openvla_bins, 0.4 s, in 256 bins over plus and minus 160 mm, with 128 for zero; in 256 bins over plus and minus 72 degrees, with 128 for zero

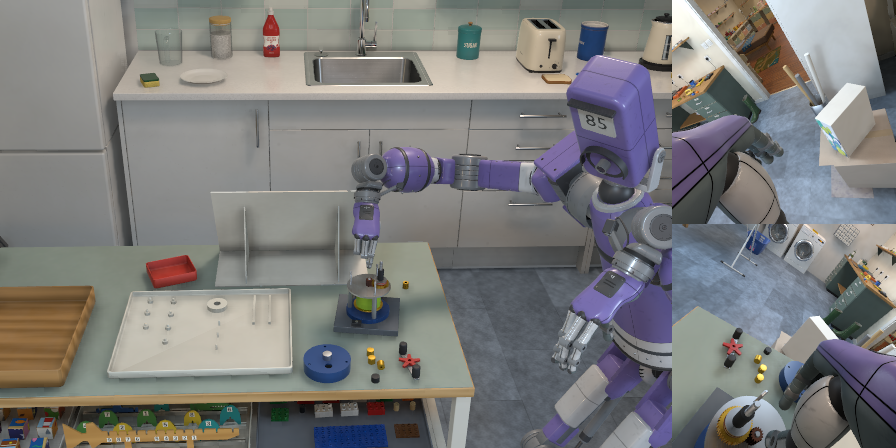R 83 86 1968, -2 88 47, -9 47 -88, 13, tips 15 27 124, 15 67 125, 6 44 74, -10 40 66. L 401 197 1293, -2 88 47, 83 -25 50, 96, tips 15 12 123, 21 -106 124, 4 -106 125, -13 -107 122. Base. Camera 1169, 2 -88 -47

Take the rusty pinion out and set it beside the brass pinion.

128 160 145 128 128 128 36 128 128 128 128 128 128 128 128 128 128 128 128 128 128 128 128 128 128 255 128 128 128 128 128 128 128 128 128 128 128 128 128 128 128
